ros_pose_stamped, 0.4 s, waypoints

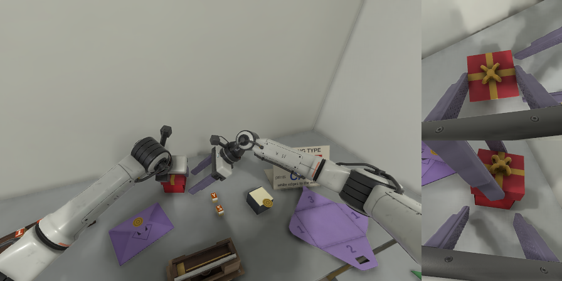R 590 -132 785, 25 65 -72, 93 -36 0, 82. L 611 -66 829, 54 -21 -82, -36 -93 0, 82. Base. Camera 152 -32 1284, 76 -29 -58, -36 -93 0
right_pose: {position: {x: 0.5899, y: -0.1319, z: 0.7852}, orientation: {x: -0.764, y: -0.525, z: -0.311, w: 0.210}}
right_gripper: {position: 0.0816}
left_pose: {position: {x: 0.6113, y: -0.0662, z: 0.8289}, orientation: {x: 0.937, y: -0.174, z: 0.296, w: 0.055}}
left_gripper: {position: 0.0818}
base: {forward: 0.0000, left: 0.0000, turn_left: 0.000}

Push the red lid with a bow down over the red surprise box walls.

right_pose: {position: {x: 0.5898, y: -0.1329, z: 0.7851}, orientation: {x: -0.765, y: -0.524, z: -0.310, w: 0.213}}
left_pose: {position: {x: 0.6112, y: -0.0660, z: 0.8277}, orientation: {x: 0.939, y: -0.174, z: 0.293, w: 0.056}}
left_gripper: {position: 0.0998}
base: {forward: 0.0002, left: 0.0000, turn_left: 0.001}
